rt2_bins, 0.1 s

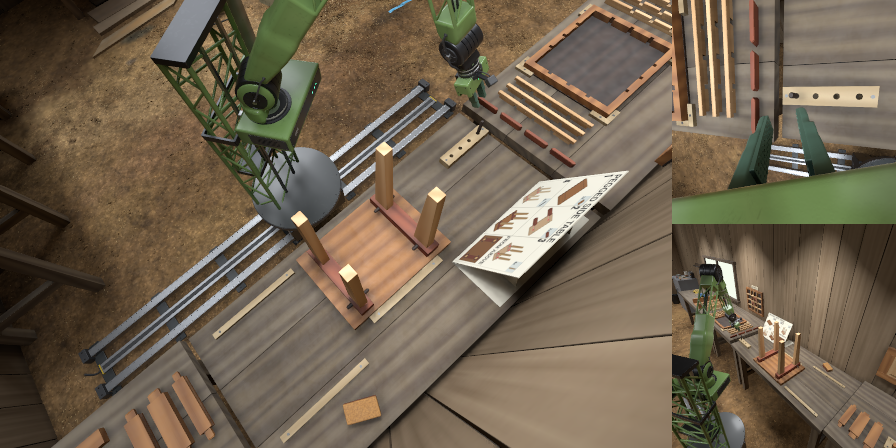R 775 134 177, 42 2 -91, -30 -94 -16, 31. Base. Camera 675 -732 1157, -22 32 -92, 95 29 -13

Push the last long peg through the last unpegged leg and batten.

0 130 127 117 117 125 133 180 128 128 128
